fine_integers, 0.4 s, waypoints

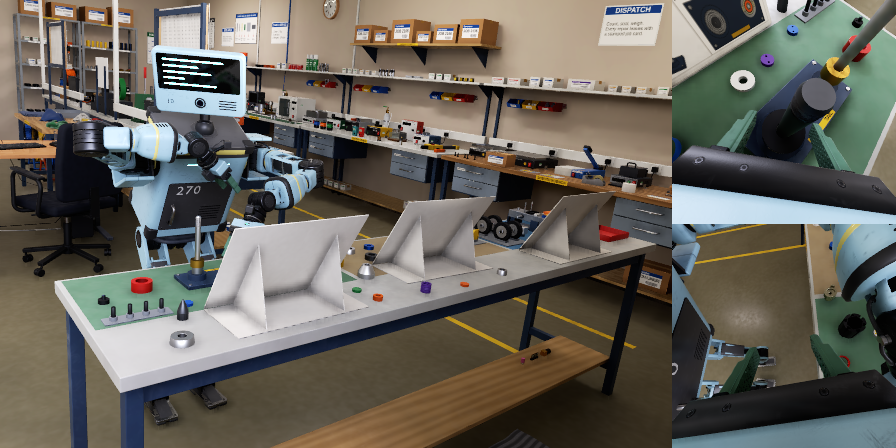R 346 -3 1051, -11 68 -73, 99 16 0, 71. L 590 -98 883, 34 -59 -73, -86 -50 0, 74. Base. Camera 2041 -895 1438, -75 61 -25, 61 79 9
34644,-298,105091,-16083,-19009,-6460,7119,58971,-9801,88296,22759,-13070,8968,7353,0,0,0

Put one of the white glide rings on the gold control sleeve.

34618,-299,105112,-16083,-19013,-6467,7119,57970,-7696,90853,22981,-12806,9068,7353,6,14,0
